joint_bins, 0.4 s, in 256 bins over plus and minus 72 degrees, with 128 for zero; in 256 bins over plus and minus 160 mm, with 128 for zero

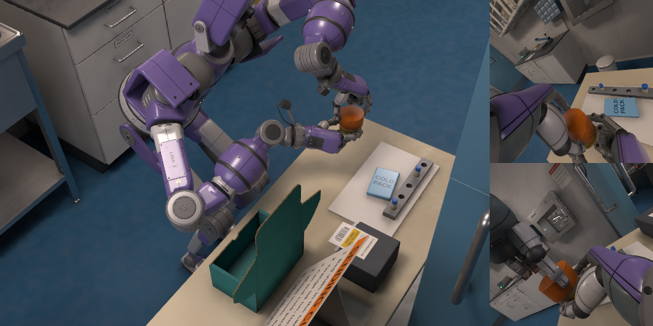R joints 91 41 -64 133 14 -50 135, 505 65 140, 17 95 -26, 99 -17 0, 32, tips 14 15 124, 14 79 125, 6 45 63, -10 43 56. L joints 163 20 -106 106 93 -102 125, 506 70 181, 0 0 -100, -66 -75 0, 36, tips 16 -12 124, 15 -82 125, 6 -44 63, -10 -42 56. Torso joints 267. Base. Camera 1037 -1003 1275, -44 52 -73, 80 60 -6

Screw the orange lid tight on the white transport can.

128 128 128 128 128 128 128 47 129 128 128 128 128 128 128 128 128 128 128 128 109 156 152 148 105 152 56 57 128 128 128 128 128 128 128 128 128 128 128 128 128 128 128 128
